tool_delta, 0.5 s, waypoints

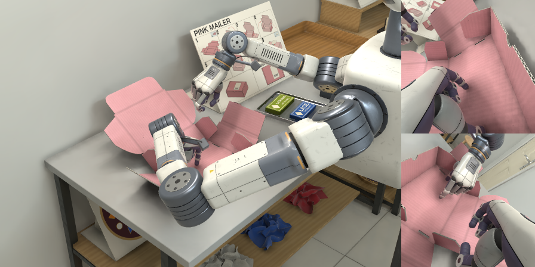R 15 849 1455, -15 99 7, -64 -5 -76, 16, tips 17 25 107, 17 69 107, 6 43 74, -10 40 66, -21 39 60. L -34 950 1281, -1 100 1, -45 1 -89, 50, tips 15 -1 124, 15 -88 125, 7 -44 74, -10 -40 66, -21 -39 59. Base. Camera 967, 0 54 84, 100 0 0

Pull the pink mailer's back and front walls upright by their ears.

R497500502500500500501t500500500i500500500m500500500r500500500l500500500 L500503518499501500484t499493501i499495500m500500500r500500500l499500499 B500500500
